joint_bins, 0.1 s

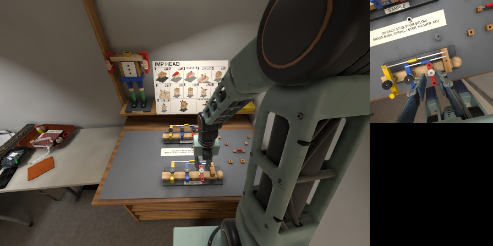R joints 1 13 10 137 -4 31 12, 342 45 998, -1 0 -100, 1 -100 0, 31. Torso joints 446. Base. Camera 3 133 1587, 73 -2 -68, -2 -100 0

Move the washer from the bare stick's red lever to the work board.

127 131 127 128 127 125 129 57 128 128 128 128
